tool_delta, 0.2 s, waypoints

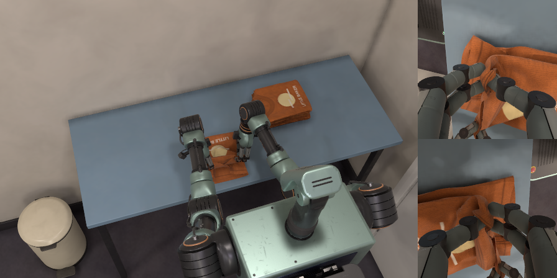R 129 1553 943, -13 97 -20, 17 -18 -97, 0, tips 0 -7 142, 12 8 145, -12 8 145. L 3 1552 904, 23 97 -9, -38 18 91, 0, tips 0 6 143, 12 -10 146, -12 -9 145. Base. Camera 1616, 1 84 55, 100 -1 0

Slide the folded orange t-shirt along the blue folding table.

R503504511497501501500t500516492i500485493m500485492 L502496512502501500500t500483491i500516493m500515493
